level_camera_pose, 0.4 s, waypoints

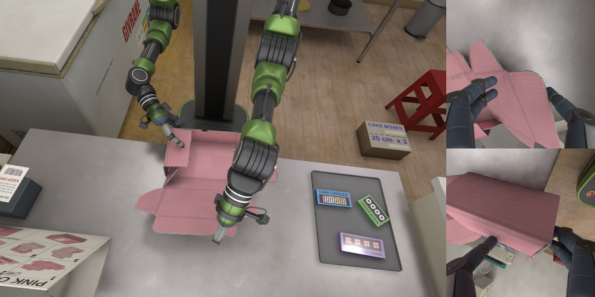R -88 774 509, 64 71 -29, -6 43 90, 78, tips 0 -47 145, 12 50 147, -12 46 147. L 61 671 181, -3 100 -4, -44 -5 -90, 76, tips 0 47 146, 12 -46 147, -12 -45 147. Base. Camera 1624, 7 85 52, 100 -8 0
R478693377564571471494543590078t500500500i500500500m500500500 L515668295497600496456495410076t500500500i500500500m500500500 B500500500

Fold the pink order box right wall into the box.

R478694378564571471494543590074t500502500i500498500 L516657309495600495455494411076i500499500
